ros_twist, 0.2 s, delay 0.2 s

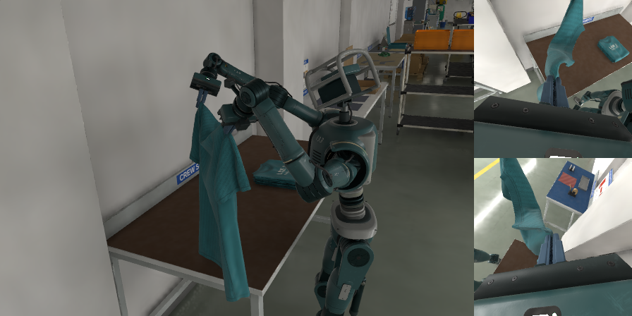R 571 83 1468, 13 76 -63, 91 17 39, 3. L 417 369 1460, 46 -58 -67, -82 -57 -7, 3. Base. Camera 212 1531 1829, 14 -92 -37, -99 -14 -5

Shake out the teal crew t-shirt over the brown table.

right_twist: {linear: {x: 0.000, y: 0.000, z: 0.000}, angular: {x: 0.00, y: 0.00, z: 0.00}}
right_gripper: {position: 0.000}
left_twist: {linear: {x: 0.000, y: 0.000, z: 0.000}, angular: {x: 0.00, y: 0.00, z: 0.00}}
left_gripper: {position: 0.005}
cmd_vel: {linear: {x: 0.000, y: 0.000}, angular: {z: 0.00}}
